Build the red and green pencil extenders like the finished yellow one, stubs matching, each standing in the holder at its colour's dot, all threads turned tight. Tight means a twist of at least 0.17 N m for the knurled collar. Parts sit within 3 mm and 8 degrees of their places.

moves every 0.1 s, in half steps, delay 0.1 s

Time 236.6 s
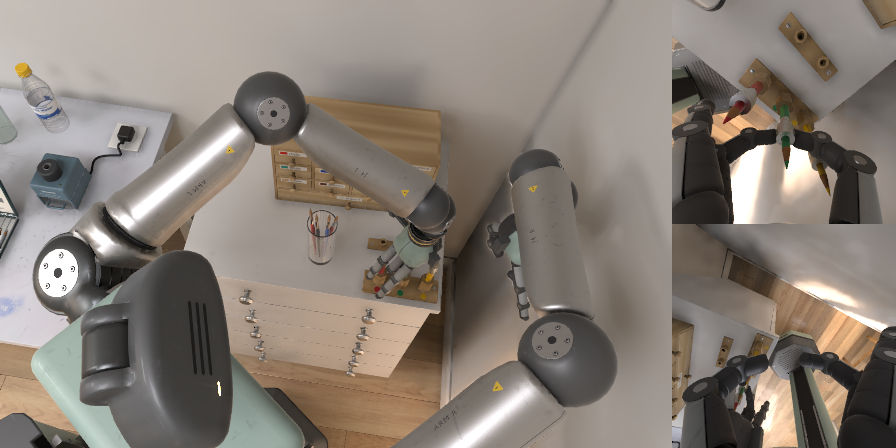C562 R589729351501600496536495407031t500475629i523602630m500523631r477602629e566641283 L549754360500600500587500550012t500516629i523418643m500487630r477411640e482643370

Lt500496498m500507497
Lt500501500i500499500m500500501
Li500499500m500499500
Lt500501500
Lt500501500m500499500
Lt500504500m500496500
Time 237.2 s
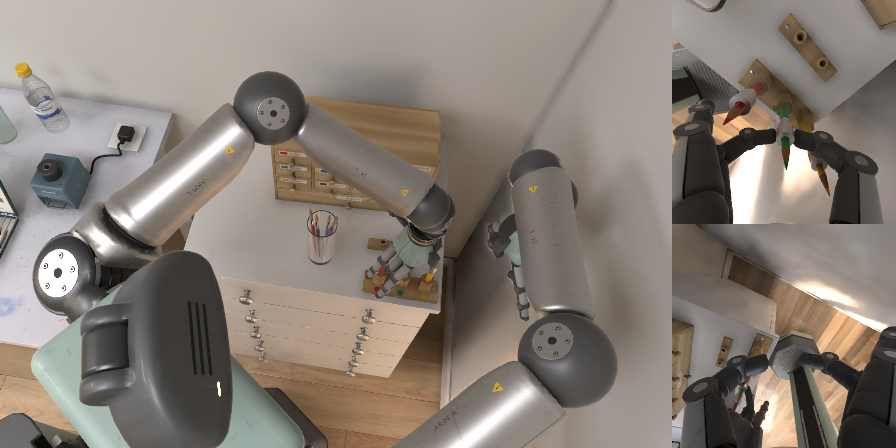C562 R589729351501600496536495407031t500475629i523602630m500523631r477602629e566641283 L549754360500600500587500550015t500518629i523417644m500486631r477411640e482643370

Lt500508499i500493495m500492499r500495496
Lt500511500i500487491m500489499r500493495
Lt500511500i500485490m500489500r500489492
Lt500511501i500488491m500489500r500491493
Li500492493m500492501
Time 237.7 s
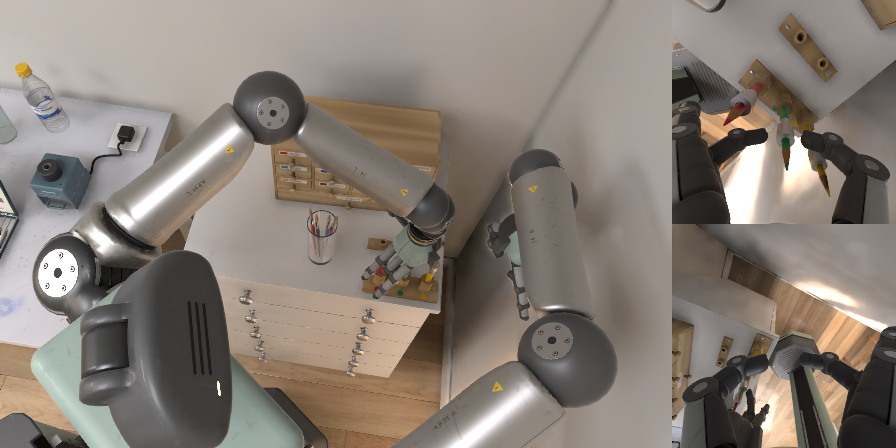C562 R589728351501600496536495407031t500475629i523602630m500523631r477602629e566641283 L549754360500600500587500550036t500528629i523404635m500474630r477403634e482643370

Lt500505501i500495496r500496496
Li500496497m500497501r500497497
hold
Lr500497498
hold
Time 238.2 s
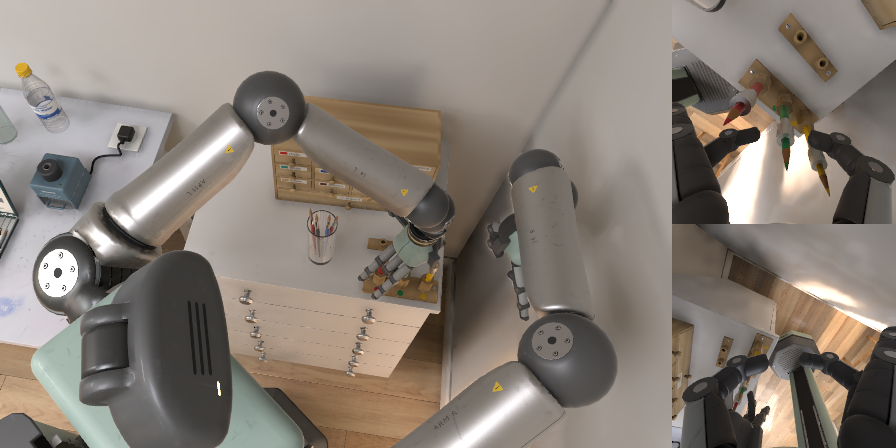C562 R589728351501600496536495407031t500475629i523602630m500523631r477602629e566641283 L549754360500600500587500550050t500535630i523397629m500467631r477401632e482643370

Lr500497497
L497498499
hold
L497494499
L497484499
L497472499
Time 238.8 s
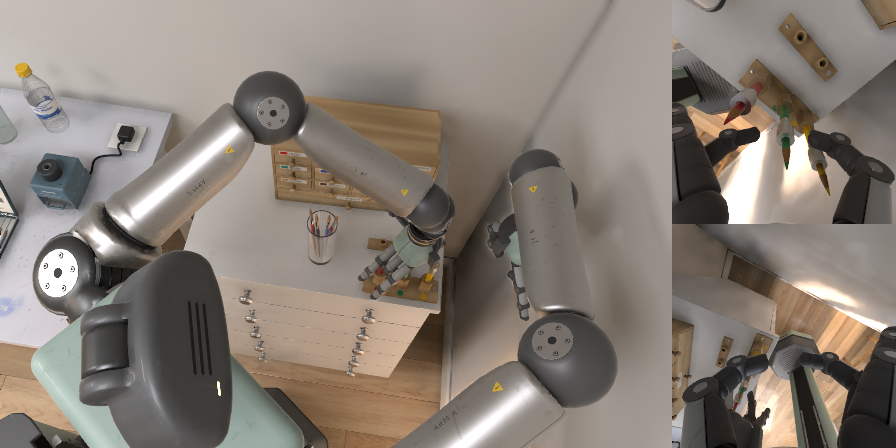C562 R589728351501600496536495407031t500475629i523602630m500523631r477602629e566641283 L549753360500600500587500550050t500535630i523397629m500467631r477398629e481643370

L497456499
L496438502
L494422511
L491414521
L492416532
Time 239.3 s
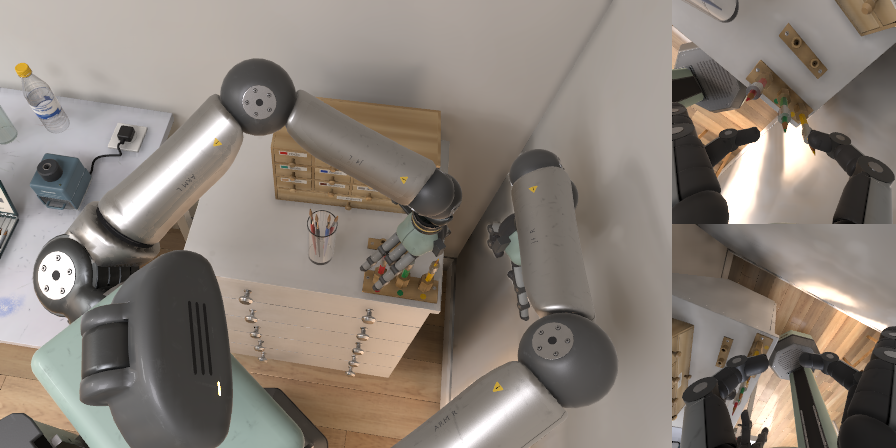C562 R589728351501600496536495407031t500475629i523602630m500523631r477602629e566641283 L548740361500600500587500549050t500535630i523398629m500467631r477397629e477635369

L490418539
L489418541
L489420541
L489430535
L493440529e491478480
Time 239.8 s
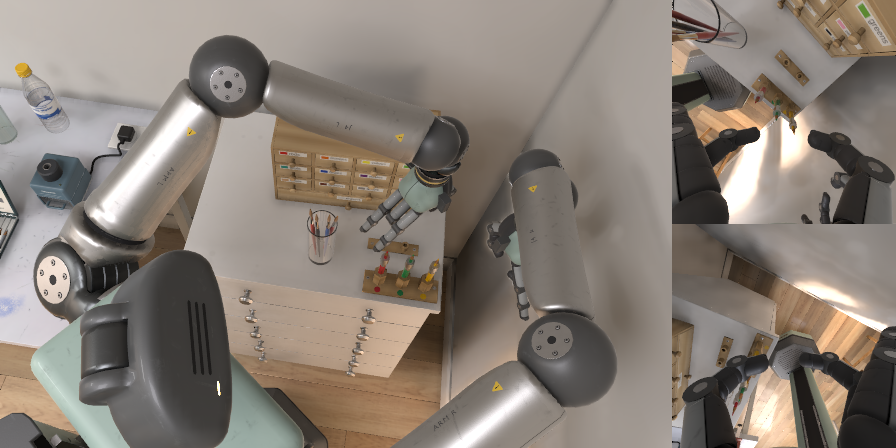C562 R589728351501600495536495407031t500475629i523602630m500523631r477602629e566641283 L547717372500600500587500550050t500535630i523398629m500467631r477397629e470625367

L494456522e497484482
L495470513e501492487
L495482509500502500500
L496490506
hold
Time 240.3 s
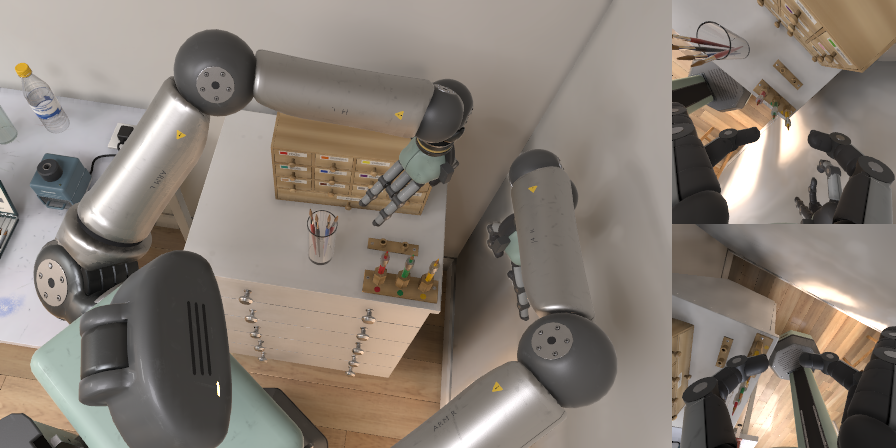C562 R589729351501600496536495407031t500475629i523602630m500523631r477602629e566641283 L545707377500600500587500549050t500535630i523398629m500467631r477397629e468620363

L497498499
hold
hold
hold
hold
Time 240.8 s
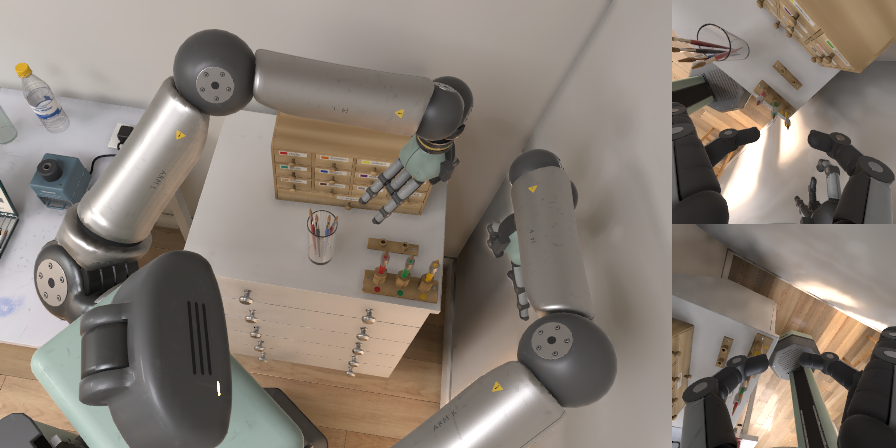C562 R589728351501600496536495407031t500475629i523602630m500523631r477602629e566641283 L546706378500600500587500549050t500535630i523398629m500467631r477397629e467620363

hold
hold
hold
hold
hold
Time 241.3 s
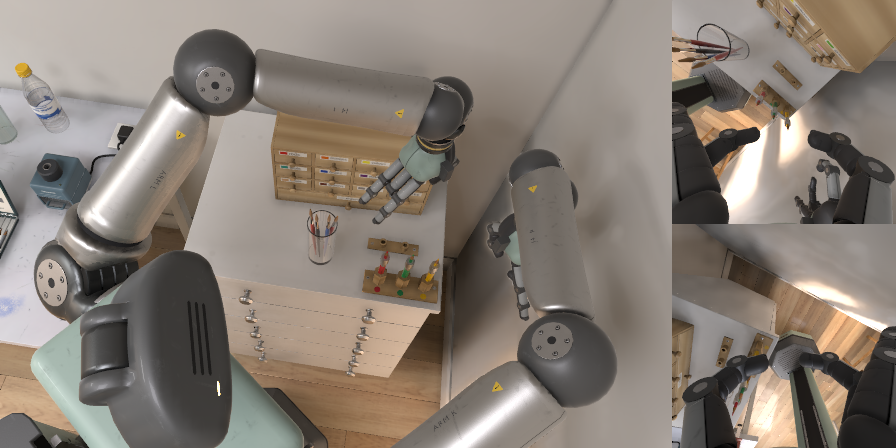C562 R589728351501600496536495407031t500475629i523602630m500523631r477602629e566641283 L546706378500600500587500549050t500535630i523398629m500467631r477397629e467620363

done
